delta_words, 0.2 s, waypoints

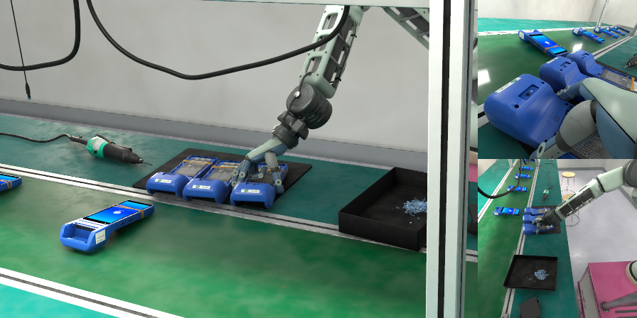R -13 729 1597, -10 86 -50, -99 -3 15, 81, tips 13 -7 104, 20 86 105, 7 90 104, -8 34 55, -18 33 50. Camera 1496, -3 38 92, 100 8 0

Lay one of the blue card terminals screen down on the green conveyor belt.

R down 2 tipaway 0 close 12t500501500i500500500m498494501r500501500l500500500
